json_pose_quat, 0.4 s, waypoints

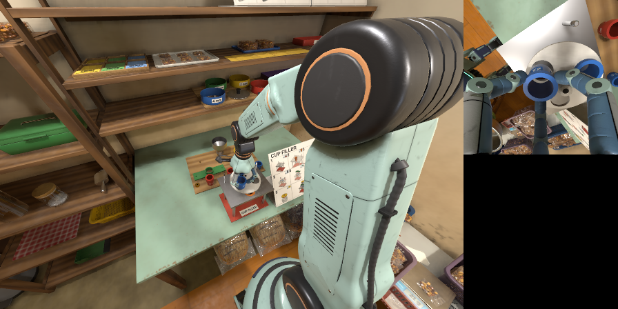R 388 -24 1039, -1 1 -100, 51 -86 -2, 42, tips 0 -29 146, 25 15 146, -25 14 146. Base. Head -24 44. Camera 43 176 1576, 65 -30 -70, -41 -91 0
{"arm": {"position": [0.388, -0.024, 1.039], "rotation": [0.008, -0.965, -0.263, 0.005], "gripper": 0.042, "thumb": [0.000, -0.029, 0.146], "index": [0.025, 0.015, 0.146], "middle": [-0.025, 0.014, 0.146]}, "base": [0.000, 0.000, 0.000], "head": [-0.425, 0.769]}

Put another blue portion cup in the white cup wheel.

{"arm": {"position": [0.393, -0.023, 1.039], "rotation": [0.002, -0.965, -0.263, -0.002], "gripper": 0.027, "thumb": [0.000, -0.017, 0.141], "index": [0.011, 0.006, 0.140], "middle": [-0.011, 0.005, 0.140]}, "head": [-0.423, 0.769]}
